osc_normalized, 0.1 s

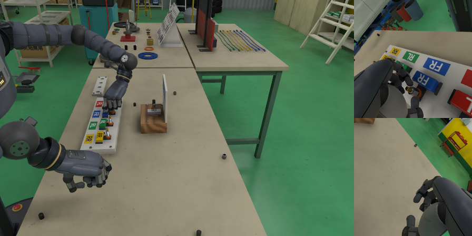R 400 -419 124, 6 1 -100, 96 26 6, 15, tips 17 26 106, 17 68 108, 7 44 74, -10 40 66, -21 39 59. L 466 91 38, -4 -3 -100, 64 76 -5, 12, tips 17 -27 107, 18 -64 108, 6 -44 65, -10 -42 57, -22 -41 53. Base. Camera 475 -926 621, 22 82 -52, 97 -24 3

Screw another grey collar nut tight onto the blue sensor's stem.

[0.000, 0.000, 0.000, 0.000, 0.000, 0.000, 0.70, 0.000, 0.000, 0.000, 0.000, 0.000, 0.000, 0.000, 0.000, 0.000, 0.000, 0.000, 0.000, 0.000, 0.000, 0.000, 0.003, 0.003, 0.001, 0.000, 0.002, 0.293, 0.74, 0.000, 0.000, 0.000, 0.000, 0.000, 0.000, 0.000, -0.002, 0.010, 0.000, 0.001, 0.008, 0.001, 0.005, 0.008, 0.000, 0.000, 0.000]
